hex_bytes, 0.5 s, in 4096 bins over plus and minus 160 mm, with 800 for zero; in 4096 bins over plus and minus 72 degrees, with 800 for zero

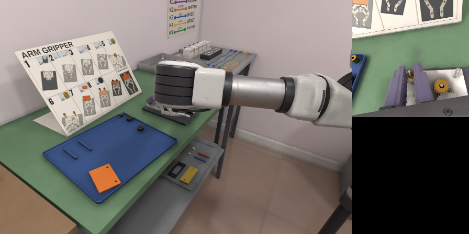R -89 424 805, -75 59 30, 38 1 93, 12. Base. Camera 467, 2 53 85, 100 -4 0

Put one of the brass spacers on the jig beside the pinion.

7E28018147FF8077FEC1C800800800
